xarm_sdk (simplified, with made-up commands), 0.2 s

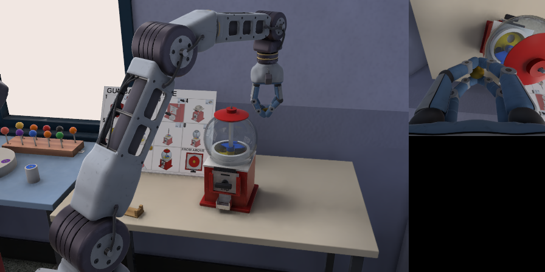R 844 -329 298, 2 -2 -100, -13 99 -3, 0, tips 20 -2 144, 18 7 146, -18 3 144, -18 -3 144. Base. Camera -308 -373 728, 89 18 -41, 19 -98 -1
arm.set_servo_cartesian([844.5, -328.9, 297.6, -178.5, 1.2, -172.6])
arm.set_gripper_position(0)
arm.move_thumb(20.2, -1.9, 144.5)
arm.move_index(18.4, 6.5, 145.7)
arm.move_middle(-18.4, 3.1, 144.2)
arm.move_ring(-18.4, -2.8, 143.7)
base.move(0.0, 0.0, 0.0)

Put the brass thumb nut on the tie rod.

arm.set_servo_cartesian([838.5, -296.5, 322.6, -178.3, 0.5, -157.1])
arm.move_thumb(18.7, 25.3, 124.4)
arm.move_index(18.4, -35.1, 113.6)
arm.move_middle(-18.4, -35.1, 114.0)
arm.move_ring(-18.4, 35.2, 113.8)
base.move(0.0, 0.1, 0.0)
